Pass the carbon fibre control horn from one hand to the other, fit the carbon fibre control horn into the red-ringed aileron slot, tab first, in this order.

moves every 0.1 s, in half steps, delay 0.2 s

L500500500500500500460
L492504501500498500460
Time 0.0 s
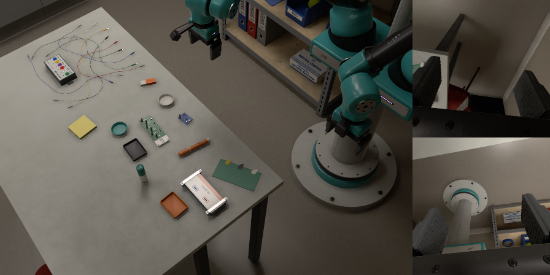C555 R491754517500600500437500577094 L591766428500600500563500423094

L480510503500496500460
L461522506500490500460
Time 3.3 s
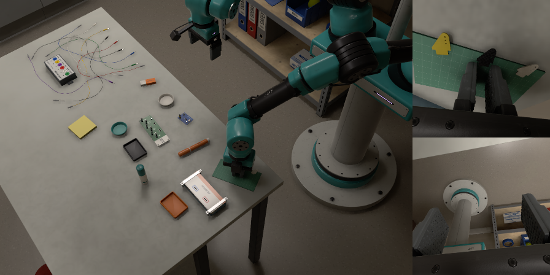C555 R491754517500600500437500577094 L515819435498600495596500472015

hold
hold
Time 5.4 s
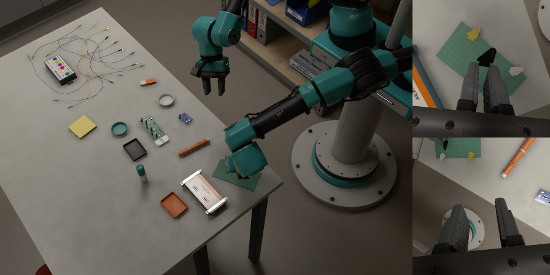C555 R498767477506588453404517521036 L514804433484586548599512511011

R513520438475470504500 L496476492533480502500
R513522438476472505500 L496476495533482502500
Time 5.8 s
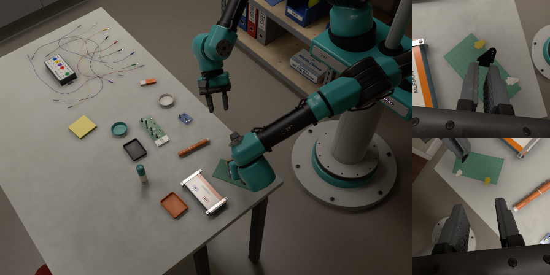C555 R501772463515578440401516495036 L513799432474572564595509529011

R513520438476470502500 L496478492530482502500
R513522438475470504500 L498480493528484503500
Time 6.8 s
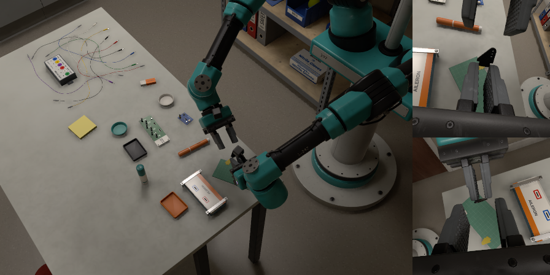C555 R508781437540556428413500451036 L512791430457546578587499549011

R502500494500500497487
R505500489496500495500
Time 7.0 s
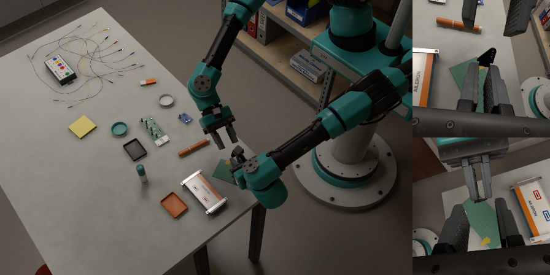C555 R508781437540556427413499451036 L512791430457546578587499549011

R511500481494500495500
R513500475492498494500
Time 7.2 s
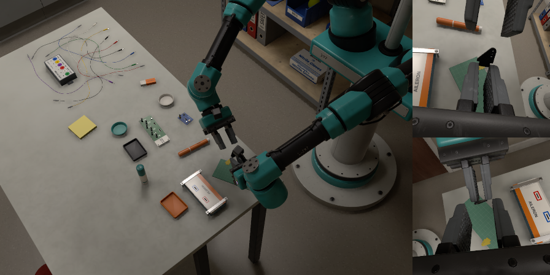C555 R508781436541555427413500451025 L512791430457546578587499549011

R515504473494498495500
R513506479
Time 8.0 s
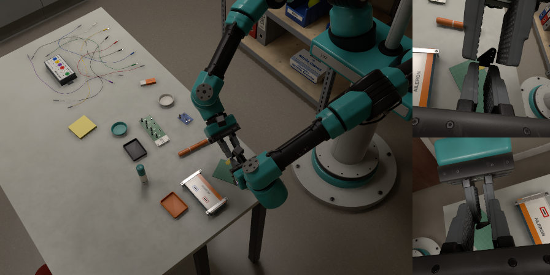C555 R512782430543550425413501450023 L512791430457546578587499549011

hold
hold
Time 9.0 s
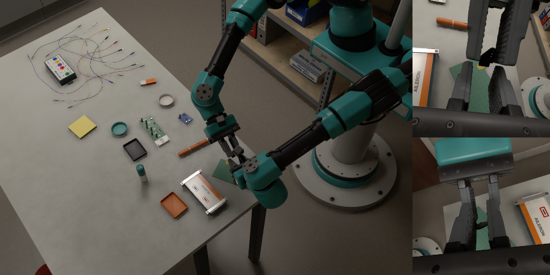C555 R512782430543550425413501450017 L512791430457546578587499549024

R496496499501504498500 L517494483
R490498497504512498500 L531488471
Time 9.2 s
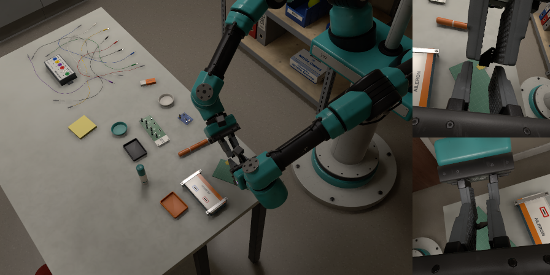C555 R512782430543550425413501450017 L512791429457546578587499549024

R484504491508520499500 L546482457
R480510483511528498500 L559476449
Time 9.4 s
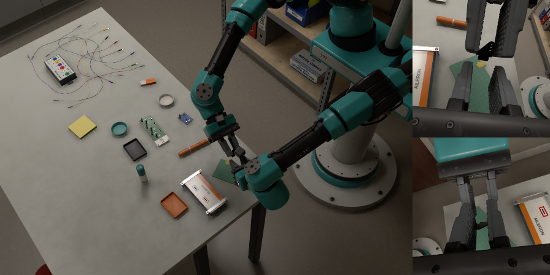C555 R511781430543550425413502451017 L514791428457546578587499549024

R478516479513532499500 L569472444
R477518478514534498500 L570470445
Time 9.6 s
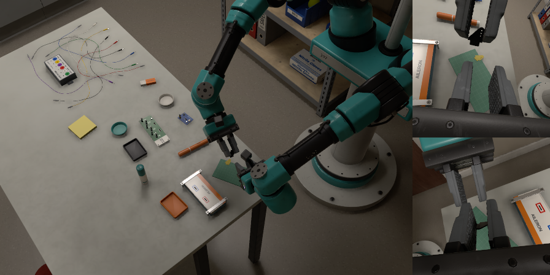C555 R510782429538552423409504458017 L518789423456546577587499549024

R477518478514534498500 L573470444
R477518478514536498500 L573470444
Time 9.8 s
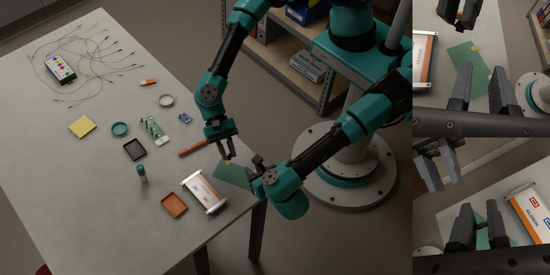C555 R507783427529555422405506469017 L526786417456546577587499550024

R477520478514536498500 L569472446
R478520479514534498500 L563476452
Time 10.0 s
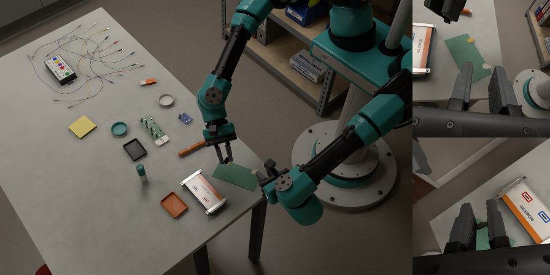C555 R505785424520559422402508482017 L534782411456546577587499550024

R478518479516534499500 L550480462
R477518481516536499500 L535486473
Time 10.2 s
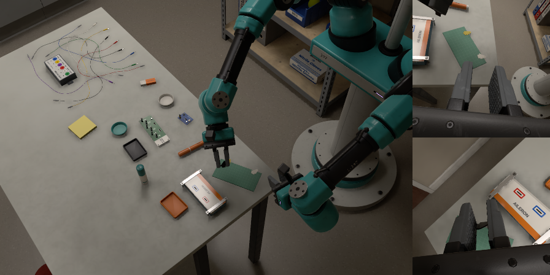C555 R502788422510563423401510495017 L541779405456546577587499550024

R478518479513534499500 L518494486
R480516480511532498500 L506498495
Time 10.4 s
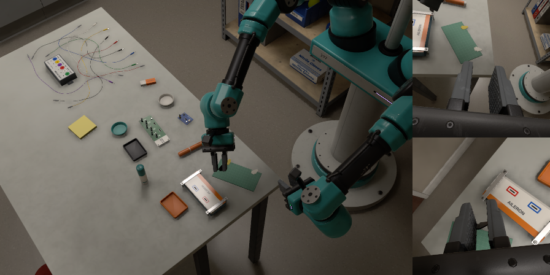C555 R500790420501568426401511508017 L547777401456546577587499550024

R483514483511528498500
R485516484511528498500
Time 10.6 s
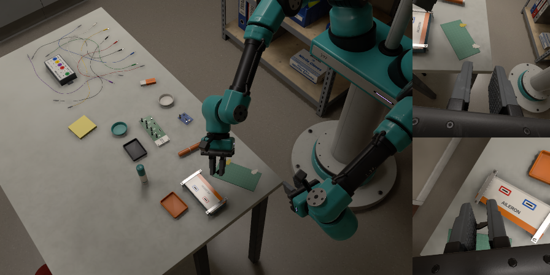C555 R497792418493571430403511522017 L550776399457546577587499549024

R483516485510528500500
R483514483510528500500
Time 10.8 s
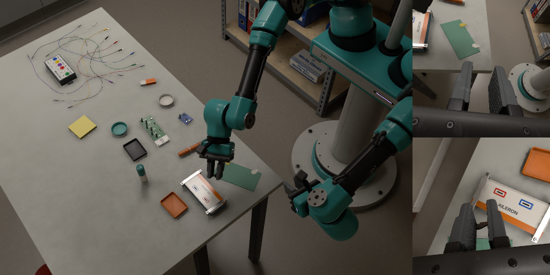C555 R495793416486574435406511532017 L550776399457546577587499549024

R481516481513530499500
R479518482514532498500
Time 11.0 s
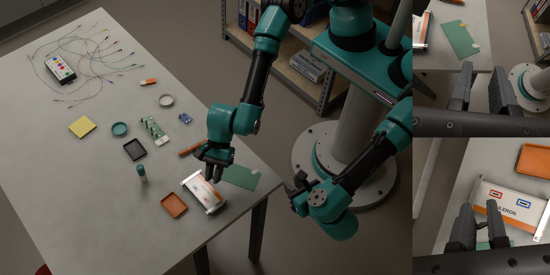C555 R493795414480577440410510542017 L550776399457546577587499549024

R479518482514534498500
R479520482514534498500
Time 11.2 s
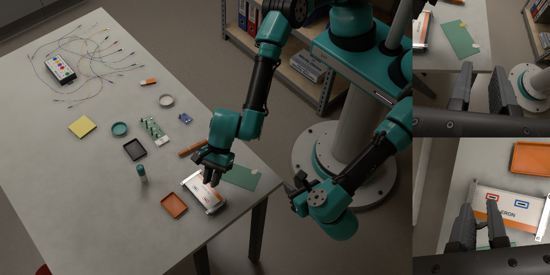C555 R492796412474580446415508552017 L550776399457546577587499549024

R479520482513532499500
R482524487511528498500 L501500498
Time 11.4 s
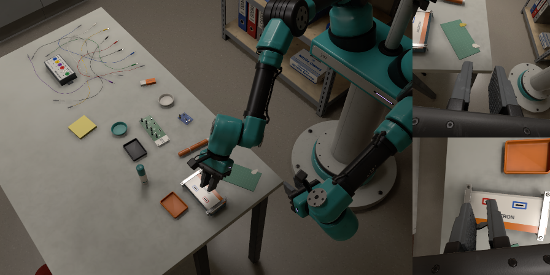C555 R489798410468583454423506563017 L550776399457546577587499549024

R490526490508520499500
R493528492506514499500 L500500500
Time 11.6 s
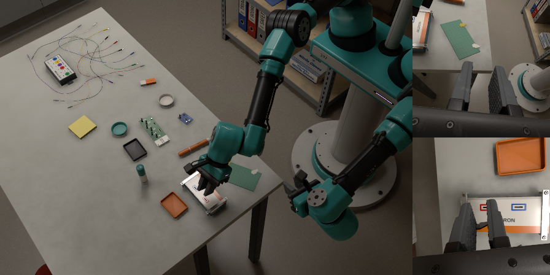C555 R487800408464585462431503572017 L550776399457546577587499549024

R495522496
R498516499
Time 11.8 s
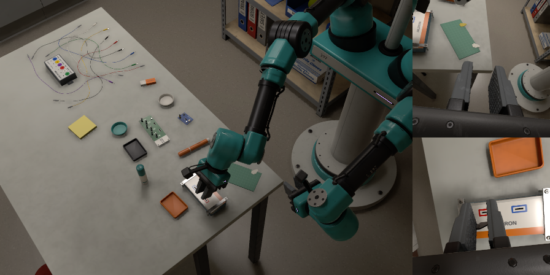C555 R486803407462587468437501578017 L550776399457546577587499549024

hold
hold
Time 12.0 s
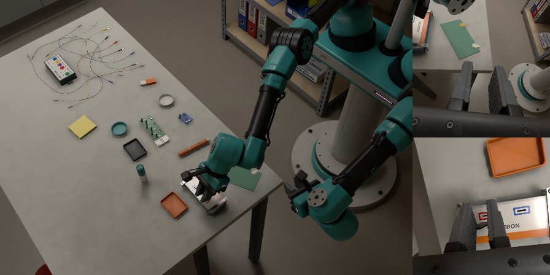C555 R485806407461587470440500580017 L550776399457546577587499549024

hold
hold
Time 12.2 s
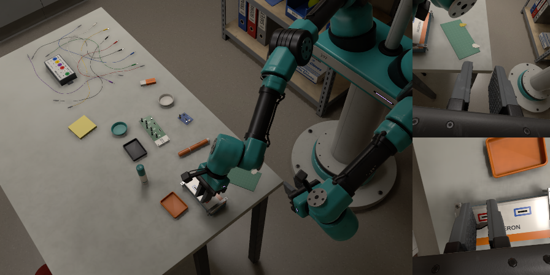C555 R485807407461587470440500580017 L550776399457546577587499549024

R498504499499500502500
R497508500
R494512501498500503500
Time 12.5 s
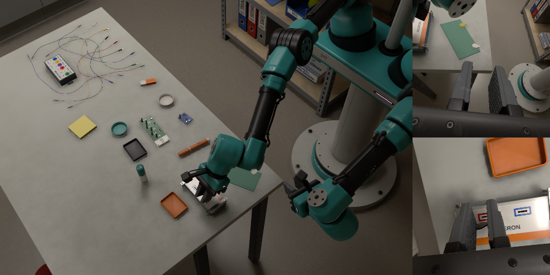C555 R485807407461587470440500580017 L550776399457546578587499549024

R496514499
R497512500499500502500
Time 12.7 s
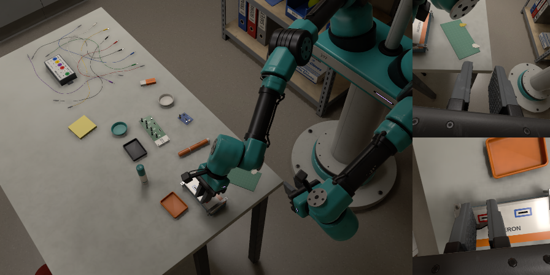C555 R485808407460587470440500580017 L550776399457546577587499549024

R498508499
hold
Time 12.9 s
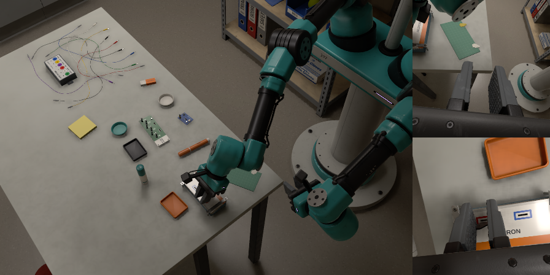C555 R484809407459586469440500580017 L550776399457546578587499549024

hold
hold
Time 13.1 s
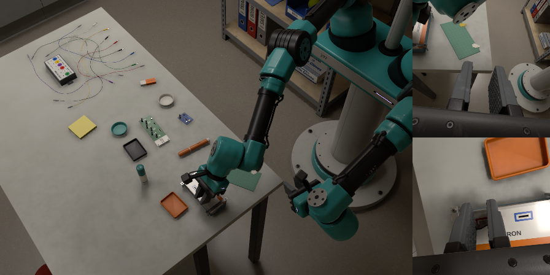C555 R484810407459586469440500580017 L550776399457546577587499549024

hold
R500502503
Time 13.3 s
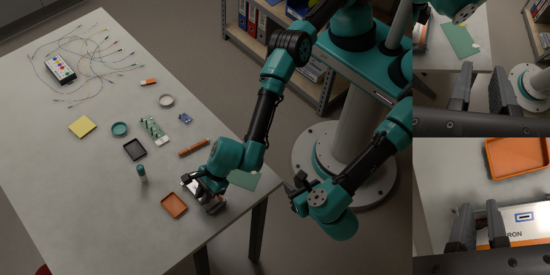C555 R484810407459586469440500580017 L550776399457546577587499549024

R500504503
R500504500
R500506500
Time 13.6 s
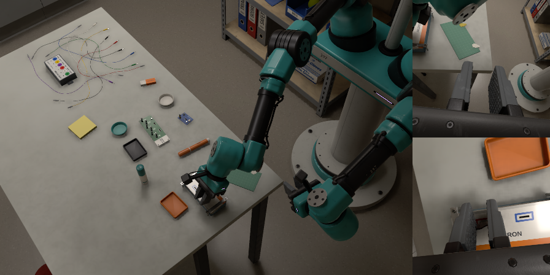C555 R484810407459586469440500580017 L550776399457546577587499549024

R500508500
R500510500
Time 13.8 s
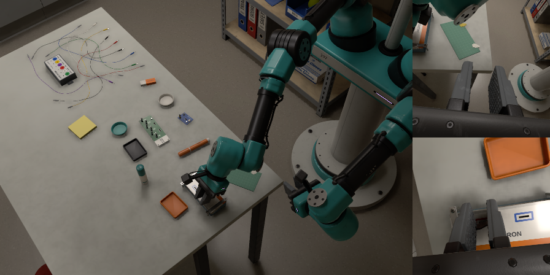C555 R484811407459586469440500580017 L550776399457546577587499549024

R500508500
hold
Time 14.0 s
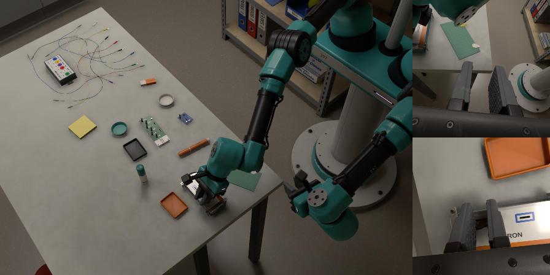C555 R484811407459586469440500580017 L550776399457546577587499549024

hold
R500504500500500500515
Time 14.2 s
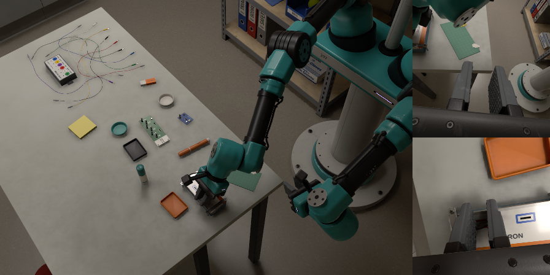C555 R484812407459586469440500580017 L550776399457546578587499549024

hold
hold
R499502502
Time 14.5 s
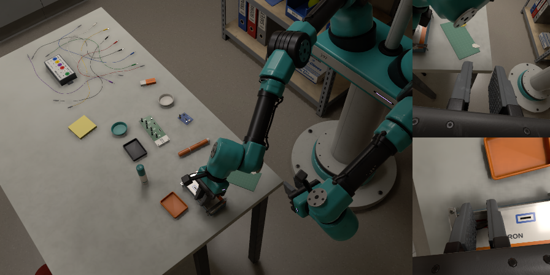C555 R484812407459586469440500580020 L550776399457546578587499549024

R500496503
R504484505
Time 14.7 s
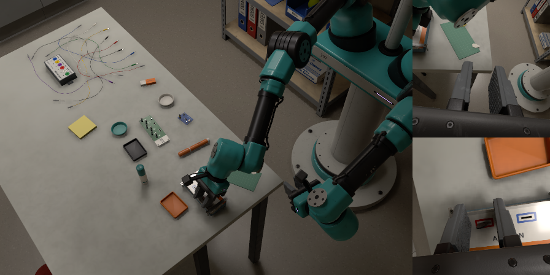C555 R484812407459586469440500580032 L550776399457546577587499549024

R513464509
R527444520
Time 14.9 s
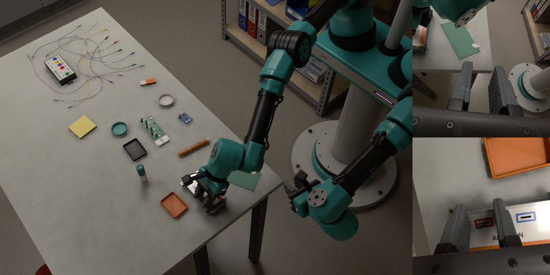C555 R484812407459586469440500580032 L550776399457546578587499549024

R542432531
R552430538
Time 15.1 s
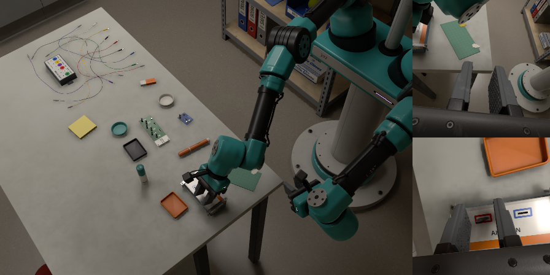C555 R485809408459586469440500580032 L550776399457546578587499549024

R549440538
R538456530
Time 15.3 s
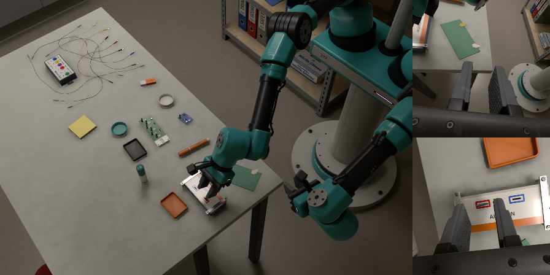C555 R490801411458585469440500580032 L550776399457546578587499549024

R521476518
R510490507
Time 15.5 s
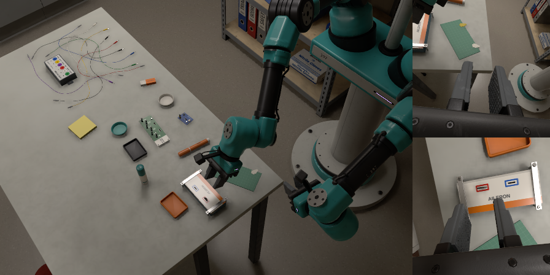C555 R495794415458585469440500580032 L550776399457546578587499549024

hold
hold
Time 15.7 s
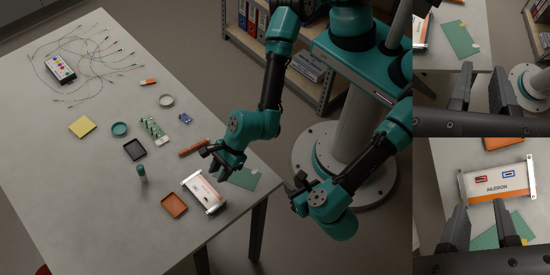C555 R498791417458585469440500580032 L550776399457546578587499549024

hold
hold
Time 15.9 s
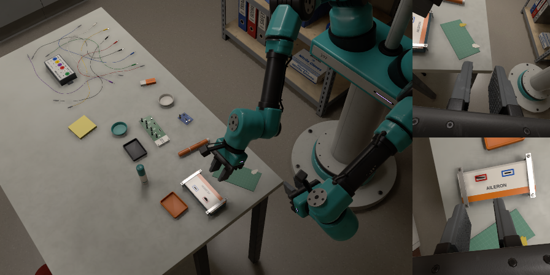C555 R498791418458585469440500580032 L550776399457546578587499549024

hold
hold
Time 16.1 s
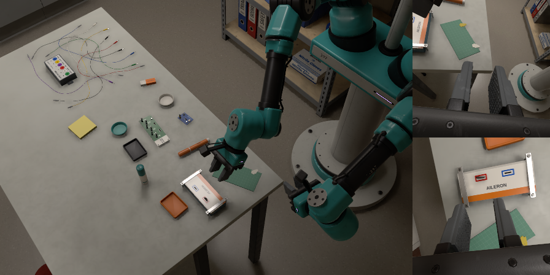C555 R498791418458585469440500580032 L550776399457546578587499549024

hold
hold
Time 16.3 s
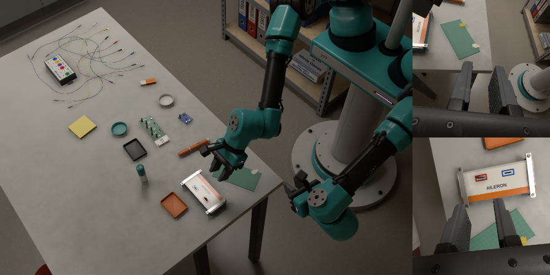C555 R498791418458585469440500580032 L550776399457546578587499549024

hold
hold
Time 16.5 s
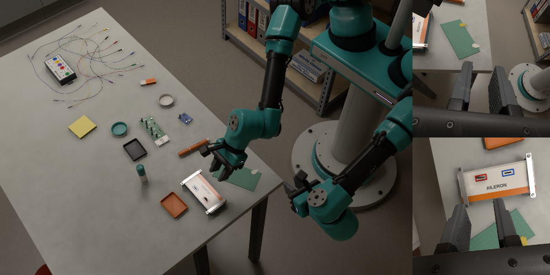C555 R498791418458585469440500580032 L550776399457546577587499549024

done
